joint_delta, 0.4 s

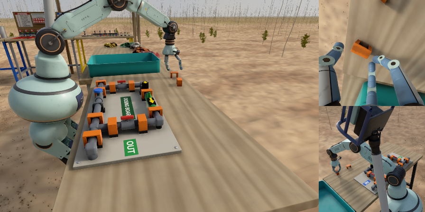R joints -14 47 63 -3 61 -153, 601 158 886, 0 0 -100, -98 20 0, 50, tips 0 -79 147, 9 5 147, -9 5 147. Torso joints 251. Base. Camera 265 -1022 1197, 20 88 -43, 98 -22 -1

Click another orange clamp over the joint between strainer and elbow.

R501523500500477500499t500500500i500500500m500501500 B500500500
